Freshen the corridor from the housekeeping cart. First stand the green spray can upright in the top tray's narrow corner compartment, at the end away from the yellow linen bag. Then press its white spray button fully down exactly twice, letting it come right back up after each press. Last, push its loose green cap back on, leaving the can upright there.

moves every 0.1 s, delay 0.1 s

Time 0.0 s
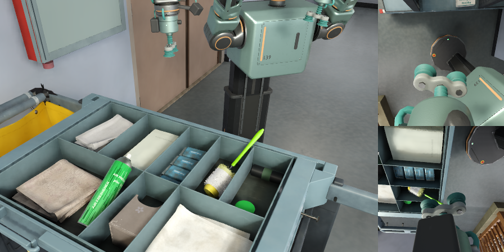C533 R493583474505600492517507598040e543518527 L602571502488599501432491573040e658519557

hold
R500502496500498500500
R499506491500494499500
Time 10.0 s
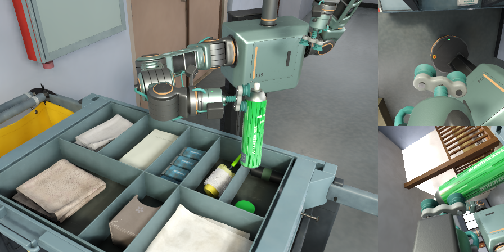C533 R544590416599499510498597526000e485603493 L603590502488599501432491573040e666538558

R521526499509498498500
R512531498507500498500
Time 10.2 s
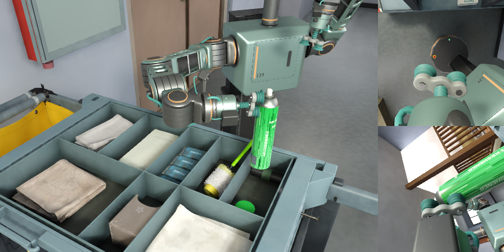C533 R549595416599500513496594533000e487606491 L603590502487599501432491573040e665538558

R504534498505501498500
R499535499503502497500
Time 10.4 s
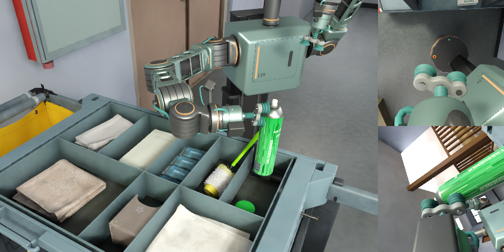C533 R551603415599500513496593536000e487609490 L603590502487599501432491573040e663538558

R497532499501502496500
R496525500501502496500
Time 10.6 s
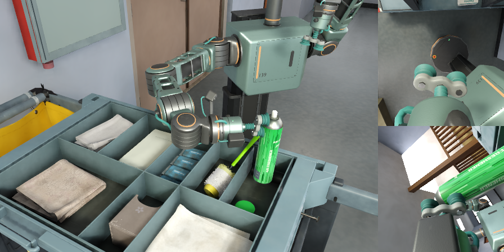C533 R551608415599499512496593537000e486612490 L603590502487599501432491573040e662538558

R497517500501501496500
R498511500
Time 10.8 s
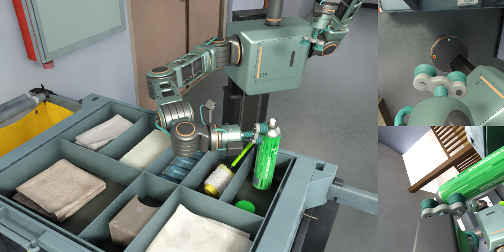C533 R551614415599498512497593537000e485616491 L603590502488599501432491573040e660538557

R499506500
hold
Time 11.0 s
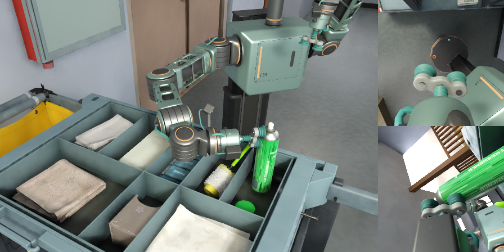C533 R550615415599498512498593537000e486617491 L602590502488599501432491573040e659538557

R501500501
R502499501500502497500
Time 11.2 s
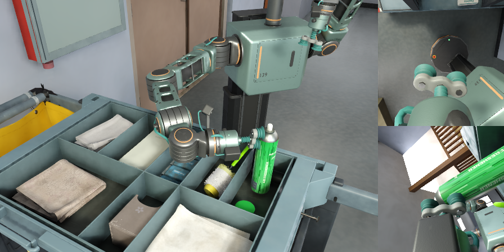C533 R550616415599498512498593537000e486617491 L602590502488599501432491573040e659538557

hold
hold
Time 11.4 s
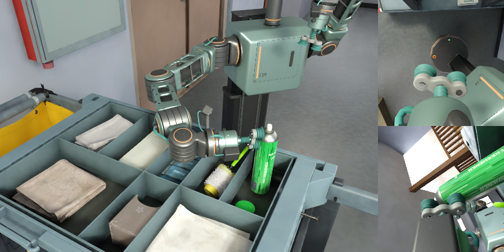C533 R550616415599497511498593537000e485617491 L601590502488599501432491573040e660538557

hold
hold
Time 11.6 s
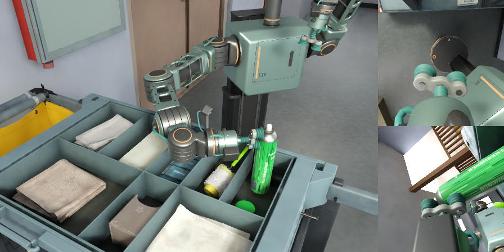C533 R549616415599497511498593537000e485617491 L601590502488599501432491573040e661538558

R504499502
R505499503
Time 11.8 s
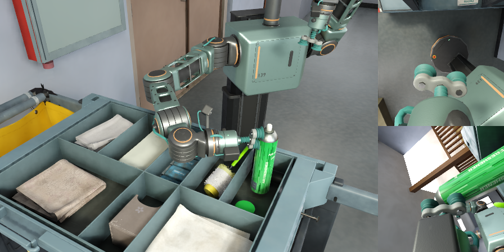C533 R550616415599497511498593537000e485617491 L602590502488599501432491573040e661538558

R505499503
R504499502
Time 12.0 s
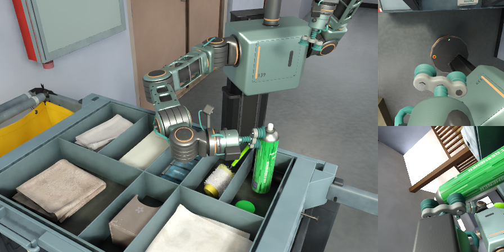C533 R551616415599498511498593537000e485617491 L602590502488599501432491573040e662538558

hold
hold
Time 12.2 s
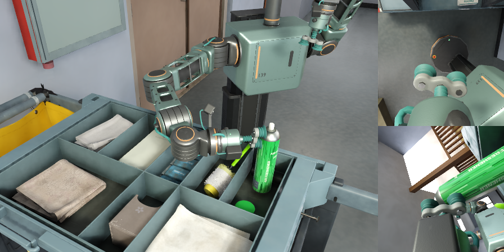C533 R551615415599498511498593537000e485617491 L602590502488599501432491573040e662538558

hold
hold
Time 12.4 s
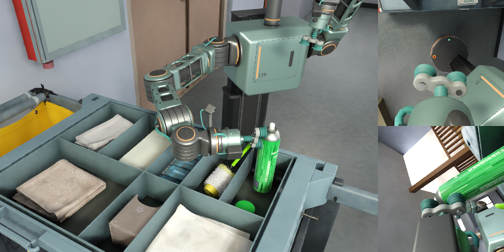C533 R551615415599498511498593537000e485617491 L603590502488599501432491573040e661538558

R500502501
R500503501
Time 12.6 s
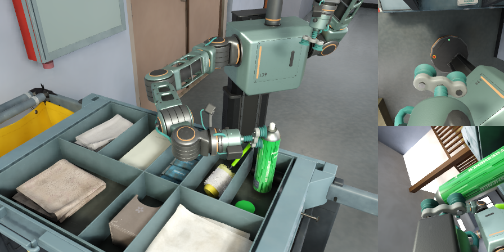C533 R551616415599498511498593537000e485617491 L603590502488599501432491573040e661538558

R500503501
R500503501
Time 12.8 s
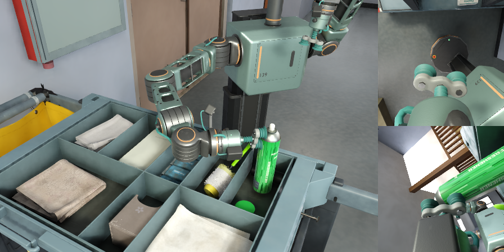C533 R551616416599498511498593537000e485618491 L602590502488599501432491573040e660538557

R500503501
R501502500
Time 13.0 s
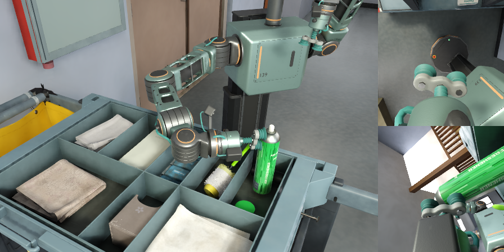C533 R551617416599497511498593537000e484618492 L602590502488599501432491573040e660538557

R501502500
R502502501
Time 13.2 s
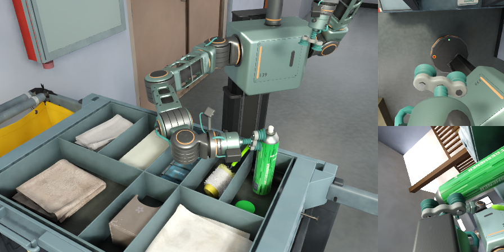C533 R551618415599497511498593537000e485619492 L602590502488599501432491573040e660538557

R502499502
hold
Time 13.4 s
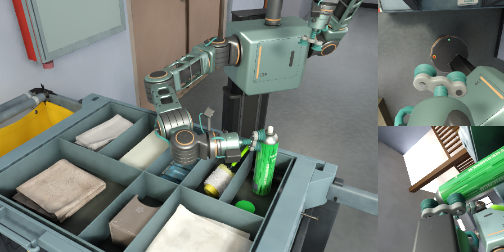C533 R551618416599497511499593537000e484619492 L602590502488599501432491573040e660538557

hold
hold
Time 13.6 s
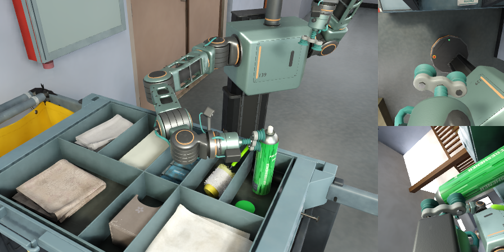C533 R551618416599497511498593537000e484619492 L602590502488599501432491573040e660538558

hold
hold
R502499500500501497530
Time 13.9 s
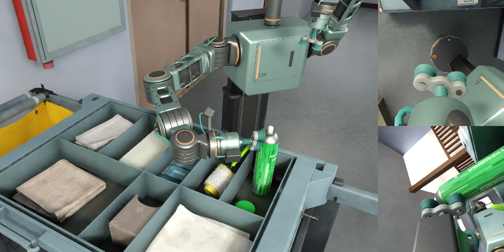C533 R551618416599498511498593537000e484619492 L602590502488599501432491573040e661538558

R502500500499500500500
hold
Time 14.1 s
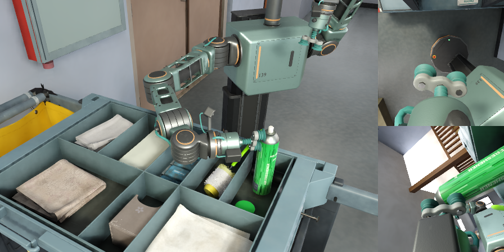C533 R551618416599499511497593537000e485618491 L602590502488599501432491573040e661538558

hold
hold
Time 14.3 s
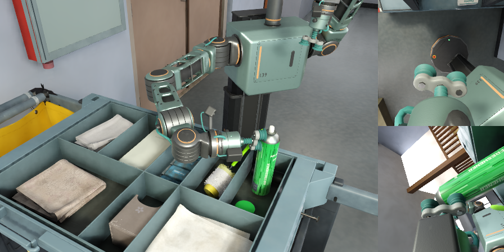C533 R553617416599499511497593536040e485618491 L604590503487599501432490573040e659538557

hold
hold
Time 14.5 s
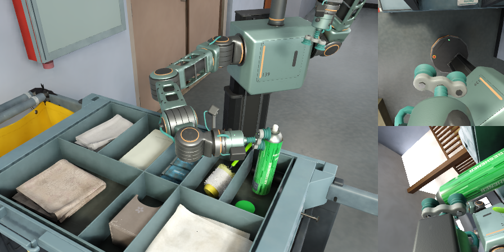C533 R553617416599499511497593536040e485618491 L604590503487599501432490573040e658538557

R497501499
hold
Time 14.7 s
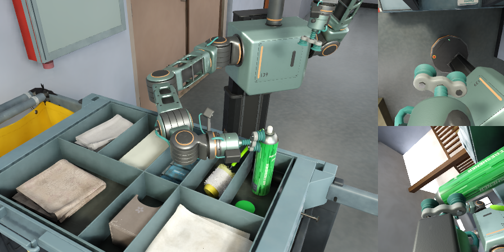C533 R550619415599497511499593537040e484619492 L601590502488599501432491573040e657538557

R503498502
R497498501500500501500
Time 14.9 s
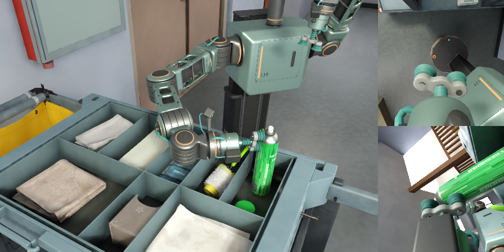C533 R551618416599498511498593536040e484619492 L603590502488599501432491573040e658538557

R490497499500501505500 L498500500
R487493498500502510500
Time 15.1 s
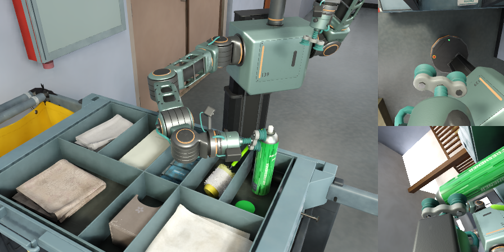C533 R549618416599501510496593537040e484617492 L603590502488599501432491573040e658538557

R490487499500504516500
R495482500500506522500
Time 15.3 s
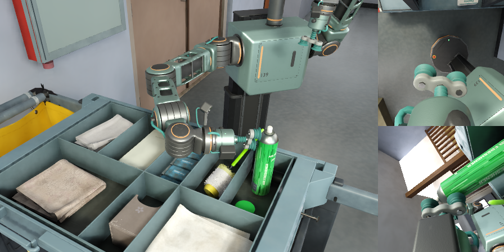C533 R547616415599508509490592537040e483614492 L602590502488599501432491573040e658538557

R497480501501507526500
R496480501501508527500
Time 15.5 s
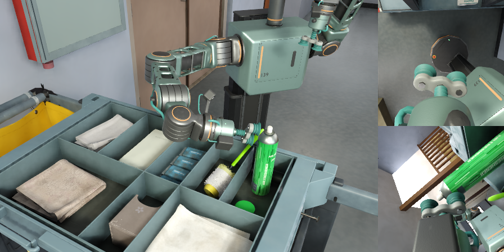C533 R546611415595530503472588538040e484598494 L602590502488599501432491573040e658538557

R498482499500508527500
R502484499500507528500
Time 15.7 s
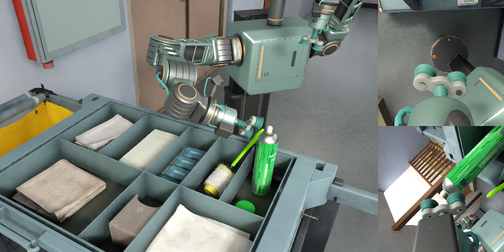C533 R545607415588548497458581541040e487586496 L602590502488599501432491573040e658538557

R509487500500507528500
R515489501500507528500
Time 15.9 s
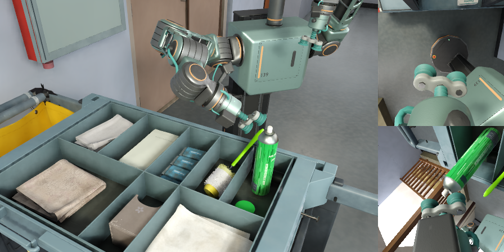C533 R546604415576564492444571544040e494575498 L602590502488599501432491573040e657538557

R520493501501507528500
R522496500501508528500
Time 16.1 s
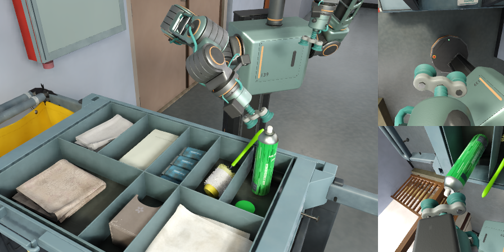C533 R550602415561578489434558547040e504566498 L602590502488599501432491573040e657538557

R523500500500507527500
R524504500500507525500
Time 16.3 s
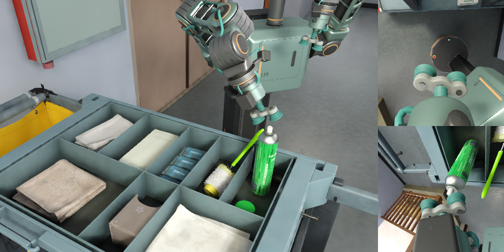C533 R553602415548587487428548551040e510563499 L602590502488599501432491573040e658538557

R521505500500505521500
R516505501501503515500
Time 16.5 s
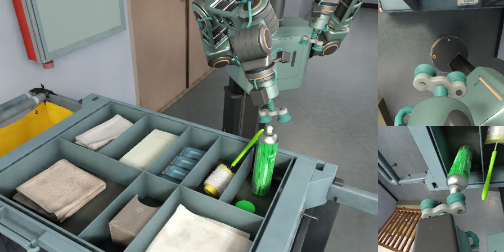C533 R558602415531594484424535554040e522558499 L602590502488599501432491573040e657538557

R510504500501502508500
R504502500500501503500
